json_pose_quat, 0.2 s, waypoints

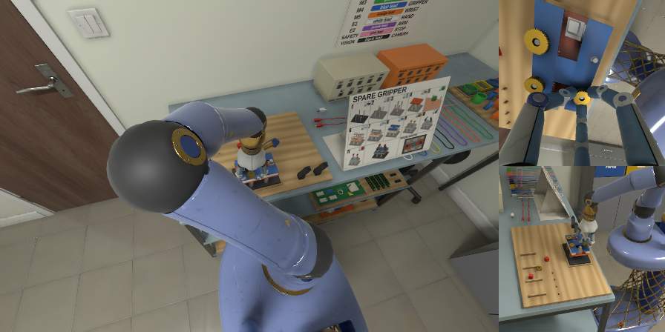R 359 29 108, 0 0 -100, -97 23 0, 19, tips 0 -17 146, 16 9 146, -15 8 146. Base. Head -15 57. Camera 8 133 729, 52 -14 -84, -27 -96 0
{"arm": {"position": [0.359, 0.029, 0.108], "rotation": [0.001, 0.621, -0.784, 0.001], "gripper": 0.019, "thumb": [0.000, -0.017, 0.146], "index": [0.016, 0.009, 0.146], "middle": [-0.015, 0.008, 0.146]}, "base": [0.000, 0.000, 0.000], "head": [-0.269, 0.999]}

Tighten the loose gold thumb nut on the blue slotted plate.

{"arm": {"rotation": [0.002, 0.622, -0.783, 0.000], "gripper": 0.022, "thumb": [0.000, -0.019, 0.146], "index": [0.017, 0.010, 0.146], "middle": [-0.017, 0.009, 0.146]}}
